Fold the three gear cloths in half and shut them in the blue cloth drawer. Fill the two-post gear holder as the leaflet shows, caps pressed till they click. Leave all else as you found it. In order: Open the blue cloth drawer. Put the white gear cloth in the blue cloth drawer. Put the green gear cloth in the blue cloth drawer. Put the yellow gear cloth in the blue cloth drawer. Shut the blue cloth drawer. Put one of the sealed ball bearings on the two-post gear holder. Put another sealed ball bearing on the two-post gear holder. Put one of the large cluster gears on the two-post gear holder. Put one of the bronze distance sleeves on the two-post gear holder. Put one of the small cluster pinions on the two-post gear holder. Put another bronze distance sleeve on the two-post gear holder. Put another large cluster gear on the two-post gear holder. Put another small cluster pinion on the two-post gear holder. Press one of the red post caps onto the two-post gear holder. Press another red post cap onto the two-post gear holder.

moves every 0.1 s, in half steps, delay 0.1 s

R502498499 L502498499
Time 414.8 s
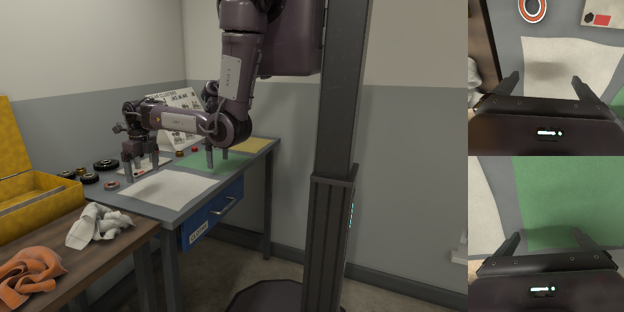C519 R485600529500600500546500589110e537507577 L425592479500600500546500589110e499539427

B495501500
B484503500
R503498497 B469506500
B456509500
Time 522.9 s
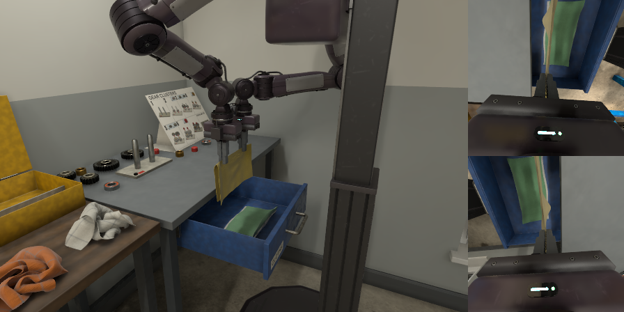C519 R509579501500600500411500546002e599515513 L493579469500600500589500454002e454482411

R498554501 L498554501
R498554501 L498554501
R501554502 L498554501
R501550502 L500552500
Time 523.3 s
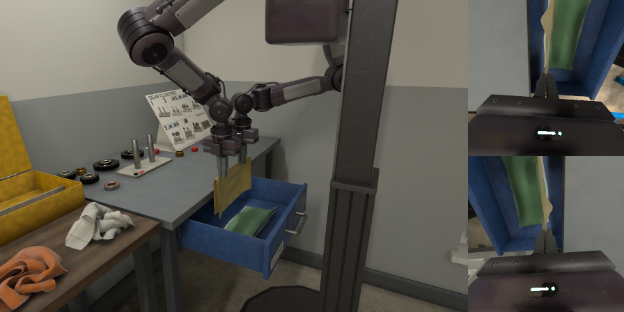C519 R508592501500600500411500546002e596516515 L492592470500600500589500454002e458488411

R498542501 L500544500
R500534500 L500534500
R500524500 L500524500
R500516500 L502514499
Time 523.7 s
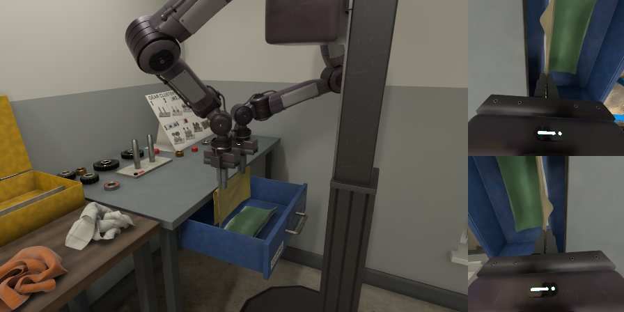C519 R508601502500600500411500546002e593517516 L492601470500600500589500454002e461491413

L502506499
hold
hold
hold
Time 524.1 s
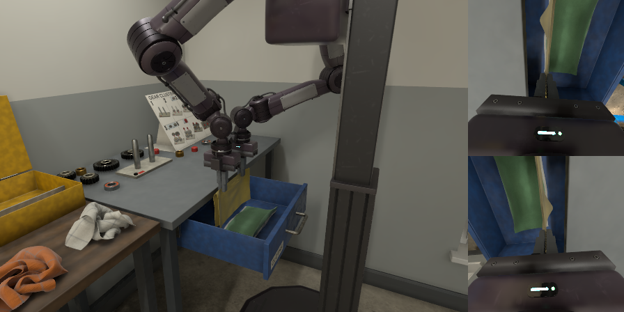C519 R508602502500600500411500546002e592517516 L492602470500600500589500454002e461492413

hold
R502500499
R503500501 L501500502
R503500503
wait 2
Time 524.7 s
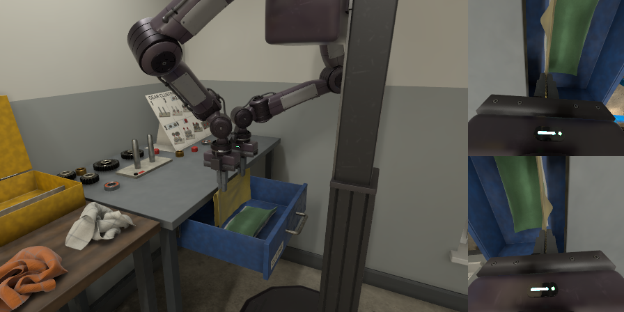C519 R508602502500600500411500546002e592517516 L492602470500600500589500454002e461492413

hold
hold
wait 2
R498502501 L496502502
R493506503 L491504504
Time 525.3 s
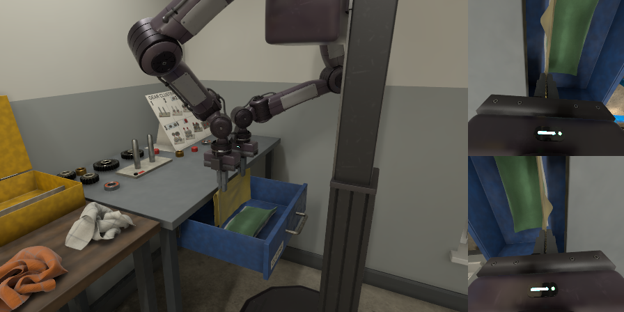C519 R508602502500600500411500546002e592517516 L492602470500600500589500454002e461492413

R489508505 L489508505
R489512505500502500500 L491512504
R500516500 L502516499498500501500
R512520493 L512520493
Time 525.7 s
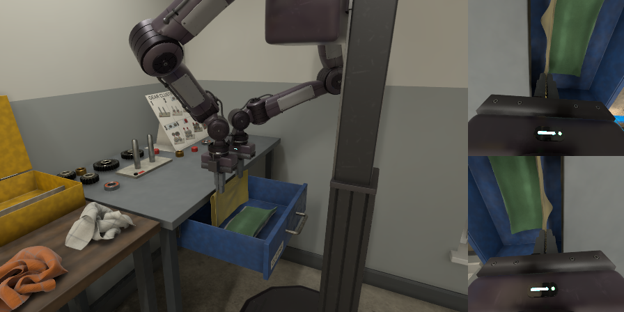C519 R506605503500600500411500547002e590518515 L489605471500600500589500454002e462493414

R521522489 L521522489
R525522487 L525522487e509508505
R525522487 L523522488
R523522488 L522522490
